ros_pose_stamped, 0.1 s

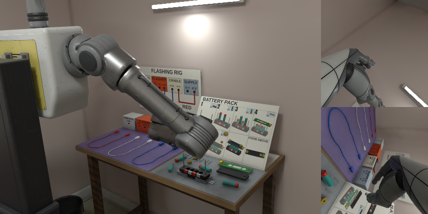R 567 -190 170, 79 -25 -56, 30 95 -1, 14, tips 15 29 134, 17 72 136, 7 47 81, -11 44 72. L 514 351 608, 81 -56 17, -47 -80 -36, 104, tips 9 10 133, 25 -112 135, 7 -113 135, -11 -113 131. Base. Camera -581 -920 662, 79 56 -27, 56 -82 -6
right_pose: {position: {x: 0.5667, y: -0.1899, z: 0.1703}, orientation: {x: 0.132, y: 0.873, z: -0.074, w: 0.463}}
right_gripper: {position: 0.0145}
right_thumb: {thumb_x: 0.0149, thumb_y: 0.0287, thumb_z: 0.1345}
right_index: {index_x: 0.0167, index_y: 0.0719, index_z: 0.1356}
right_middle: {middle_x: 0.0067, middle_y: 0.0468, middle_z: 0.0806}
right_ring: {ring_x: -0.0108, ring_y: 0.0436, ring_z: 0.0717}
left_pose: {position: {x: 0.5143, y: 0.3512, z: 0.6079}, orientation: {x: 0.568, y: -0.303, z: 0.761, w: 0.086}}
left_gripper: {position: 0.1037}
left_thumb: {thumb_x: 0.0088, thumb_y: 0.0099, thumb_z: 0.1331}
left_index: {index_x: 0.0249, index_y: -0.1125, index_z: 0.1348}
left_middle: {middle_x: 0.0065, middle_y: -0.1125, middle_z: 0.1353}
left_ring: {ring_x: -0.0114, ring_y: -0.1132, ring_z: 0.1313}
base: {forward: 0.0000, left: 0.0000, turn_left: 0.000}

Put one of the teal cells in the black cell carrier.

right_pose: {position: {x: 0.5667, y: -0.1905, z: 0.1426}, orientation: {x: 0.131, y: 0.873, z: -0.074, w: 0.463}}
right_gripper: {position: 0.0141}
right_thumb: {thumb_x: 0.0149, thumb_y: 0.0287, thumb_z: 0.1347}
right_index: {index_x: 0.0165, index_y: 0.0723, index_z: 0.1356}
right_middle: {middle_x: 0.0067, middle_y: 0.0467, middle_z: 0.0804}
right_ring: {ring_x: -0.0102, ring_y: 0.0436, ring_z: 0.0714}
left_pose: {position: {x: 0.5143, y: 0.3514, z: 0.6079}, orientation: {x: 0.567, y: -0.303, z: 0.761, w: 0.085}}
base: {forward: 0.0001, left: 0.0002, turn_left: 0.000}
